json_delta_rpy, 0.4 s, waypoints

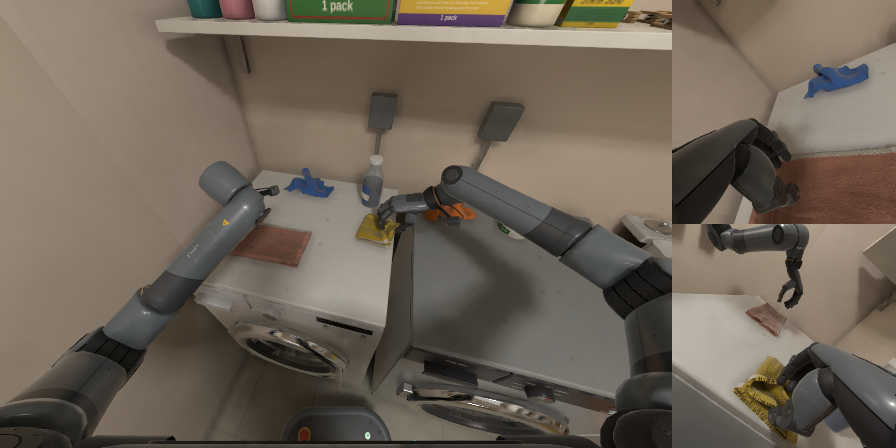R 608 -171 896, 6 23 -97, 24 94 23, 31, tips 17 23 124, 26 70 125, 6 71 124, -15 70 121. L 592 236 946, -1 0 -100, -94 -34 1, 32, tips 16 -23 123, 26 -71 125, 6 -71 124, -15 -71 121. Base. Head 0 46. Camera 131 0 1400, 70 0 -72, 0 -100 0

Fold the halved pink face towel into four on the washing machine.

{"right": {"position": {"x": -19.1, "y": -21.0, "z": 29.2}, "rotation": {"roll": -5.1, "pitch": 2.1, "yaw": -4.6}, "grip": 0.33, "thumb": {"thumb_x": 0.1, "thumb_y": -0.1, "thumb_z": -0.2}, "index": {"index_x": -0.2, "index_y": -0.3, "index_z": 0.0}, "middle": {"middle_x": 0.0, "middle_y": -0.2, "middle_z": 0.0}, "ring": {"ring_x": 0.5, "ring_y": -0.2, "ring_z": 0.0}}, "left": {"position": {"x": 0.0, "y": 0.1, "z": -0.4}, "thumb": {"thumb_x": 0.1, "thumb_y": -0.3, "thumb_z": -0.3}, "index": {"index_x": -0.3, "index_y": -0.2, "index_z": -0.6}, "middle": {"middle_x": 0.0, "middle_y": -0.1, "middle_z": 0.0}, "ring": {"ring_x": 0.4, "ring_y": -0.1, "ring_z": 0.0}}}
